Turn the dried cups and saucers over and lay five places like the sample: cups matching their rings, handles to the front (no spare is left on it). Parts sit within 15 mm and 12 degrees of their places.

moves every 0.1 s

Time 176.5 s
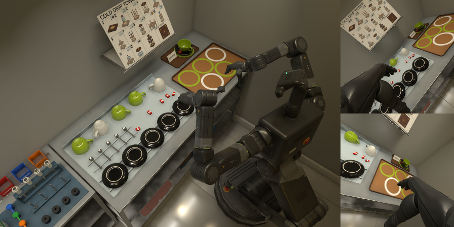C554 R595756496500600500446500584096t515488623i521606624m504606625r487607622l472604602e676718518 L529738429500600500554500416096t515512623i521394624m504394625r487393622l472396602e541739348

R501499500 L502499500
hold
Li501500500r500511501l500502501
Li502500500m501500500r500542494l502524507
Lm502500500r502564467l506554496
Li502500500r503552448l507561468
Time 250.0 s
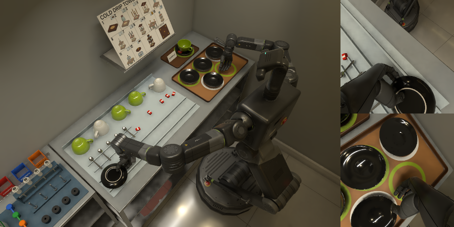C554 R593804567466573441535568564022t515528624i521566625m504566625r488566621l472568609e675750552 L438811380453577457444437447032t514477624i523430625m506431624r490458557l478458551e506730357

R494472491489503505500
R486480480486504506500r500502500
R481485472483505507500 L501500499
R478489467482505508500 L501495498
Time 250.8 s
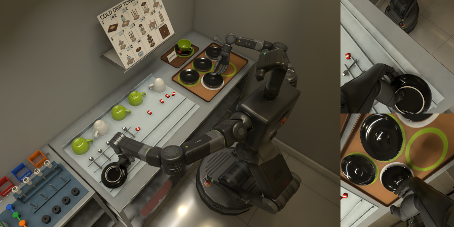C554 R578789545447532422526594522031t515524624i521570625m504570625r488571621l472573609e673755551 L438806379454578457444437447021t516471623i523432624m506437622r490457556l478458551e507729355

R479490468482506508500e499509498 L499476498t503477493i498515497
R479490468483506508500 L498471497t502477492i498516496m500507498
R479490467482506508500 L498464497
R479490466482505508500 L499460499t501480492i499514496m499507498
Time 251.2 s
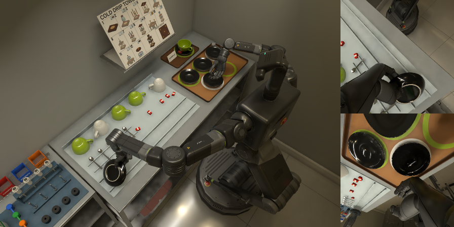C554 R569784531438506422516599495031t515524624i521570625m504570625r488571621l472573609e672759550 L436794378454578457443437446007t517463622i523440623m506442622r490457556l478458551e509728353

R479490466482505508500 L502458502t500482493i499510497m499507498
R479490467483506508500 L507460508501499499500i499510497m499509497
R479490466482506508500 L514464516502499498500t500487495m500509497
R479489466482505508500 L522469525503498497500t500485495i498510497m500509497
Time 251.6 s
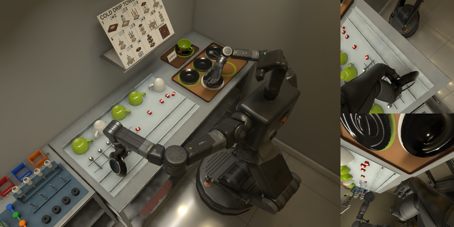C554 R559779516433479429504595468031t515524624i521570625m504570625r488571621l472573609e669768548 L439779381456580459443439445001t516459621i523443623m506443623r490457556l478458551e510724353

R479489466482505508500 L529473532504498496500t500484494m500509496
R479489466483506508500 L532476536504498496500t500483493i498511496m499510496
R479490466483506508500e486525489 L534478537504498496500t500482493i499512496
R478490465483505508500e483527486 L534478538505498496500
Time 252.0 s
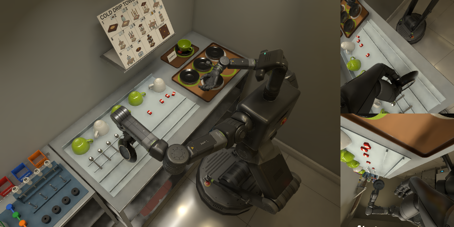C554 R550773502431455443490583445031t515524624i521570625m504570625r488571621l472573609e664778544 L451769396461584462441446440000t516459622i523443624m505444623r490457556l478458551e510721353

R478489465482505508500e481530482 L534479538505498495500m500511495
R478488465482506508500 L534478538505498495500t500480491i498512495
R478489465483506508500 L535479538505498495500
R478489464483506508500 L535478539505498496500
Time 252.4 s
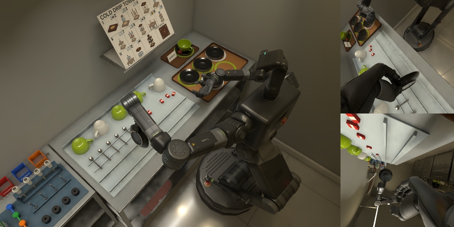C554 R540768488434435463477565427031t515524624i521570625m504570625r488571621l472573609e656792534 L465761412468589467440454435000t516459623i524444624m506444624r490457556l478458551e510715356

R479489466483505508500 L534478539505497496500
R484491473487504506500 L534478539505497496500
R490494481491503504500 L535478539505498495500
R496496492 L535478538505498495500
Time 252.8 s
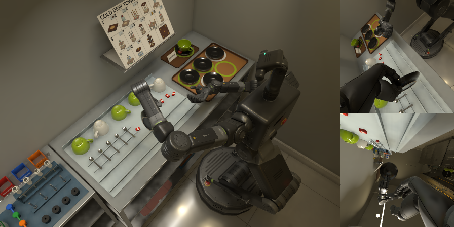C554 R533764476438424481467547418031t515524624i521570625m504570625r488571621l472573609e647804520 L479752429474593473439463430000t516459623i524444624m506444624r490457556l478458551e510707361

L534479538505498496500
R501499501500500500500 L534479539505498496500m500512494
L534479538505498495500
L534478538505498495500
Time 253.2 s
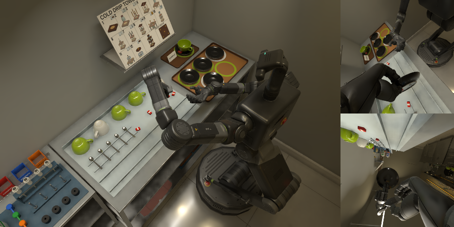C554 R532764476438423483467546418031t515524624i521570625m504570625r488571621l472573609e647804519 L493744446481596478440471426000t516459623i524444624m507444624r490457556l478458551e511699369

L534478538506498496500
L534478538506498496500
L534479538505498496500
L533479538505497496500e500492524
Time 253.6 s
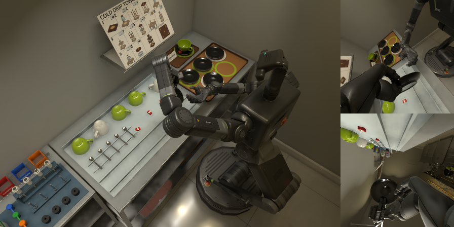C554 R532764476438423482467546418031t515524624i521570625m504570625r488571621l472573609e647804519 L507736462487598485440480422000t516459623i524444624m507444624r490457556l478458551e513692379

L533479537505497495500e495500524
L526484528504498496500e494504519
L517489518503499498500e495504513
L509493508e497504507
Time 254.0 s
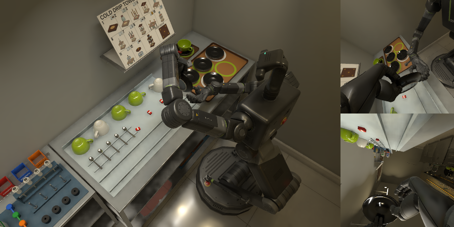C554 R532764476438423483467546418031t515524624i521570625m504570625r488571621l472573609e646804520 L517730475493599490442487420000t516459623i524444624m507444624r490457556l478458551e511692387

Le499502502
L502499500t499480491m498513493
hold
hold
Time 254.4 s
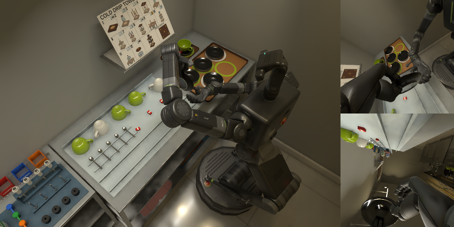C554 R532764476438423482467546418031t515524624i521570625m504570625r488571621l472573609e646804520 L518729476493599491442488419000t516459623i524444624m508444624r490457556l478458551e510693388

hold
hold
hold
R497491497500500498500 Lt500476488i497513494m497515491
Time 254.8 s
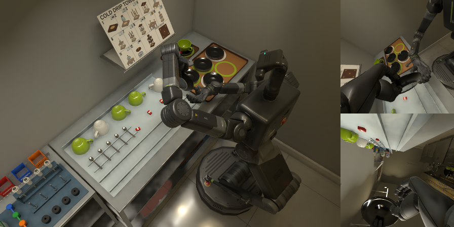C554 R532764476438424483467546418031t515524624i521570625m504570625r488571621l472573609e646804520 L518729476493599490442488419000t516459623i524444624m508444624r490457556l478458551e510693388

R492483494500500497500 Lt500475488i497514494m497516491
R491481494 Lt500474488i497515494
R491485496500500499500t500502500i500498500m500498500r500498500l500497500
R492488497t500505500i500496500m500495500r500495500l500495500 Lt500473487i496513494m496516491
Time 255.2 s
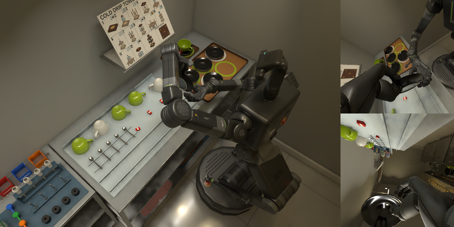C554 R528757474436426482468547418029t515525624i521569625m504569625r488569621l472571609e641799524 L518729476493599490442488419000t516460623i525446624m509445624r490457556l478458551e510693388

R493489498i500496500l501495500
R497492498t500504500i500495500m500495500r500496500l501494500
Rt500503500i500495500m500495500r500495500l500494500 Lt502473487i498515493
Rt500503500i500495500m500495500l500495500
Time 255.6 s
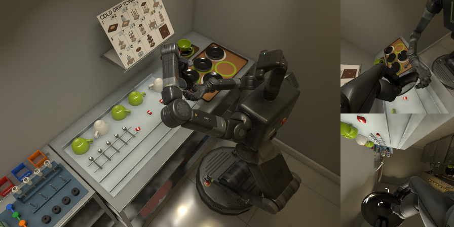C554 R526755473436426482468547418017t515530624i521563625m504562625r488563621l472564609e638797525 L518729476493599490442488419000t514459623i522444625m504446624r490457556l478458551e510693388

Rt500503500i500495500m500495500r500495500l500494500
Rt500503500i500495500m500495500r500495500l500494500
Rt500504500i500495500m500495500r500495500l500494500
R501499500t500504500i500495500m500495500r500495500l500494500
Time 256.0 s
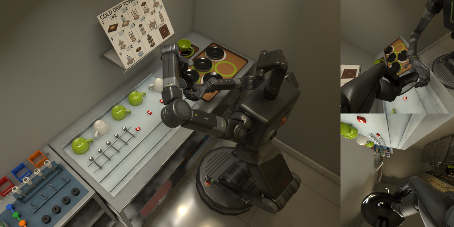C554 R526755473435426482468547418008t515534624i521557626m504556625r488557621l472557610e638797525 L518729476493599490442488420000t514459623i522444625m504446624r490457556l478458551e510693388

Rt500504500i500495500m500495500r500495500
Rt500504500i500494500m500495500r500495500
Rt500504500i500499500r500496500
Rt501507498i500495498m500499499r500495500l500497500
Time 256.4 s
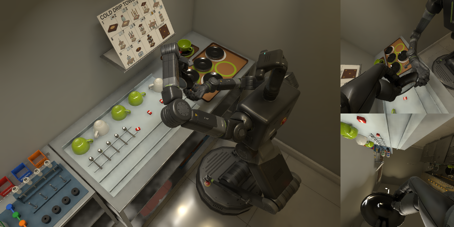C554 R526755473436426482468547418002t515536625i521555626m504552626r487552622l472553610e638797525 L518729476493599491442488419000t514459623i522444625m504446624r490457556l478458551e510693388

Rt502520492i499489495m500496497 Lt501480491i499512495m501512494
Rt504530485i498482492m500492495 Lt500493497i500504498m501504498
Rt504531484i498481491m501491495 Lt500501500i500499500m500499500
Rt504531484i499479490m501489495r501495497l500498500 Lt500501500i499498500
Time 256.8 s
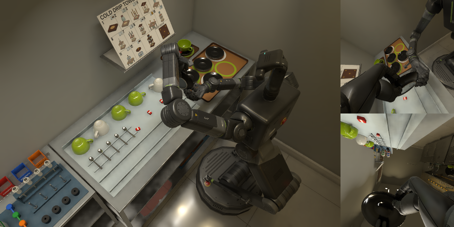C554 R526755473436426482468547418000t515540623i519554626m504553625r487549622l472551610e638797525 L518729476493599491442488419003t514461623i523443625m504444624r490457556l478458551e510693388

Lt500501500i499498500m499498500
Rr501495498 Lt500502500i500498500m500498500
Rr501497499 Lt500507500i500494500m500494500r500501501l500501501
Lt500513500i501489500m501487500r500503503l500500503
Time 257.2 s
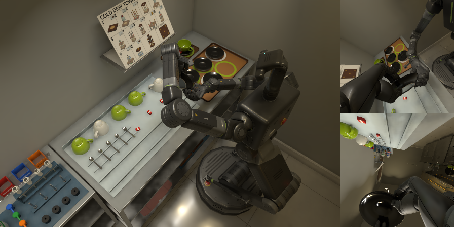C554 R526755473435426482468547418000t517540624i523554626m504552625r488548621l472549610e638797525 L518729476493599491442488419012t514466623i522438625m503440624r490458557l478459552e510692388

Lt500517501i501484501m502483501r500502506l500501504
Lt501518501i501483501m502482501l501503504
Lt501513501i501489500r500500503l501502505
Rt501530484 Lm501494500r500500502
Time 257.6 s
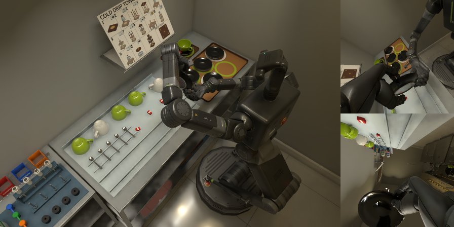C554 R526755473435426482468547418000t517540624i523554626m504552626r488548621l472549610e638797525 L518729476493599490442488419049t515485624i524421625m505420625r490460562l479461557e510692388

Lt500503500r500500502
Lm501500500r500500502l500500502
Lr500500502
Lr500500502
hold
Rt500530485m501489494
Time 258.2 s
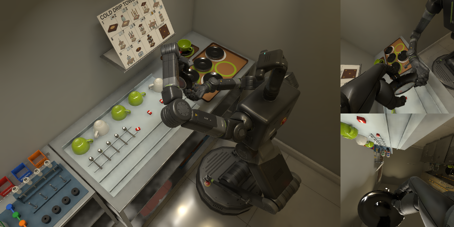C554 R526755473435426482468547418000t517540623i523554626m504552626r488548621l472549610e638797525 L518729476493599490442488419051t515486624i524420625m506420625r490460566l478461560e510692388

L502497500
R503501501 L502489501e499500503
R505503502 L503480502e499500506
R508504504502500500500 L504475502e501497507
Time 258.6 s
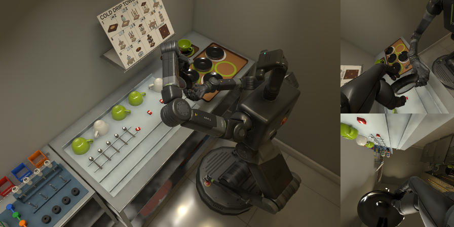C554 R527756474435426482468547418000t517540624i523554626m506552626r488548621l472549610e639798525 L518725476493599491442488419052t515486624i524420625m506420625r490460566l478461560e510692389

R511504507504500500500 L504475502
R516505516509500501500 L503480502
R521506525513500501500 L503487501e501499505
R525507533517499501500 L502493500
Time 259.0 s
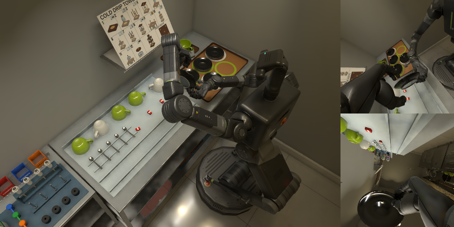C554 R532759480436428474468556424000t517540624i523554626m506552626r488548621l472549610e646795530 L519717477493599491442488420052t515486624i524420625m506420625r490460566l478461560e511690392

R526507535519499501500 L501497500
R527506536520499501500
R528506535520499501500
R528506536520499500500e530474516
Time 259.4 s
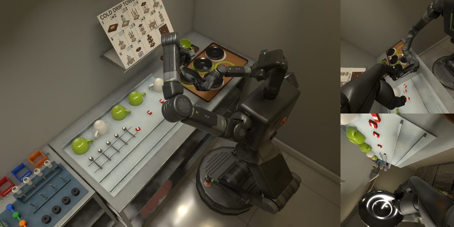C554 R543763494437438454468575442000t517540624i523554626m506552626r488548621l472549610e659785540 L519717477493599490442488419052t515486624i524420625m506420625r490460566l478461560e511691392

R528507537520499500500e529474514
R529507537518498498500
R530508538517498496500t499530485r500498499
R531507540516499495500
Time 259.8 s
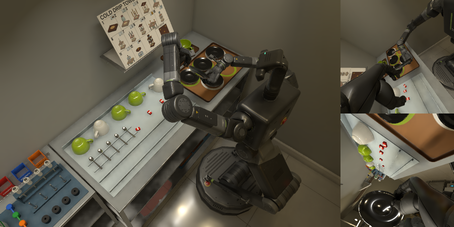C554 R555768510437454437472589464000t517539624i523554626m506552626r488547621l472549610e671774545 L519717477493599490442488419052t515486624i524420625m506420625r490460566l478461560e511691392

R533507541515499493500
R534508543514499491500
R534508543513498489500
R534508544513498488500
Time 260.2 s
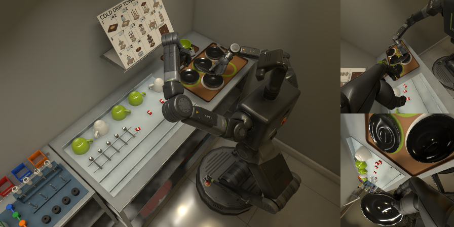C554 R569772528434477429484597483000t517539624i523554626m506552625r488547621l472549610e681765547 L519717477493599490442488419052t515486624i524420625m506420625r490460566l478461560e511691392

R534508543513499488500
R534509542513499489500
R534509542512499489500e507483502
R534509543512499488500e505484502
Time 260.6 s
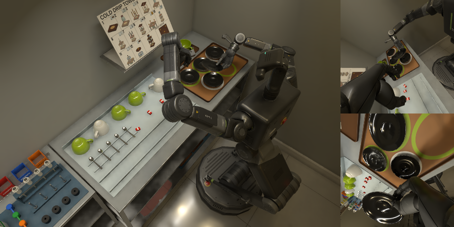C554 R583778547433502425501600502000t517539624i523553626m506552625r488547621l472549610e686757547 L519717477493599490442488420052t515486624i524420625m506420625r490460566l478461560e511691392

R534509543513499488500e502487502
R534509543513498488500e500489502
R533509542513498488500
R532509542513499489500
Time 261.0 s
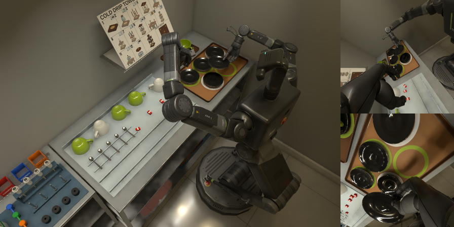C554 R597783566438527427518596521000t517538624i523553625m506552625r488547621l472549610e686752548 L519717477493599490442488420052t515486624i524420625m506420625r490460566l478461560e511691392

R532509542513499489500
R532509542513499488500
R530509539513499488500t499532483m499489493
R524507530510499491500
